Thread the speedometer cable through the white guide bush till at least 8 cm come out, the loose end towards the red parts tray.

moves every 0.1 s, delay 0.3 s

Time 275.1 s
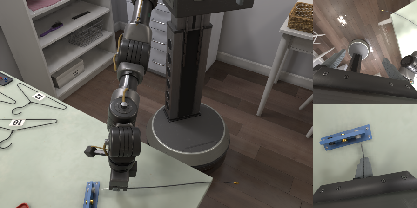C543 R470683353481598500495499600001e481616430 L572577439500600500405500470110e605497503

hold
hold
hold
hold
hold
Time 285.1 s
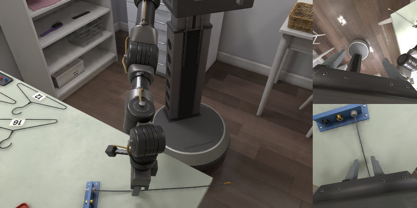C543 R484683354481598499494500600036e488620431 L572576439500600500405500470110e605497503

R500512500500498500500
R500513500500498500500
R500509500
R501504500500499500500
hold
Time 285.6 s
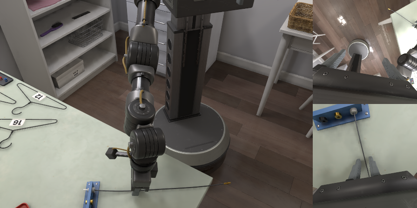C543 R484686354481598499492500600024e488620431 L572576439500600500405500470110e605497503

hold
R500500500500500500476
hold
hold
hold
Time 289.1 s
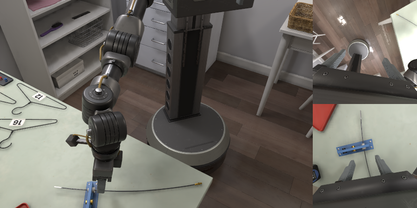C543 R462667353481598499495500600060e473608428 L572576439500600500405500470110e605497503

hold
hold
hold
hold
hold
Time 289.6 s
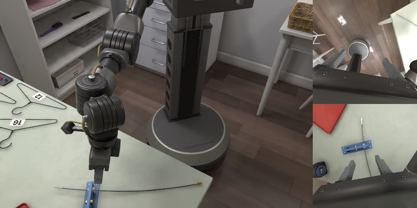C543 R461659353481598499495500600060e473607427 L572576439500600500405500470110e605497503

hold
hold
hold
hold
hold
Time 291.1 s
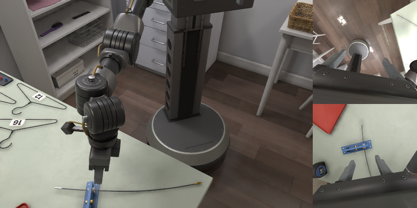C543 R462659353481598499495500600060e473607427 L572576439500600500405500470110e605497503

done
